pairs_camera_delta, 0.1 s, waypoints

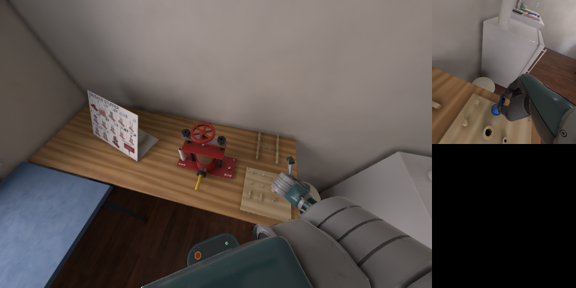R 370 206 741, 8 25 96, 97 21 -14, 1, tips 15 35 124, 17 58 125, 7 44 68, -10 40 60, -21 39 54. Base. Camera 838, 0 -56 -83

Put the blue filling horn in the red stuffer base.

position x=-8 y=-32 z=-37 rotation rx=+0.1 ry=-0.3 rz=+0.0 grip=-1 thumb thumb_x=+2 thumb_y=+21 thumb_z=-8 index index_x=+3 index_y=-21 index_z=-9 middle middle_x=+0 middle_y=+0 middle_z=-4 ring ring_x=+0 ring_y=+1 ring_z=-3 little little_x=+0 little_y=+1 little_z=-2 | base forward=+0 left=+0 turn_left=+0.0
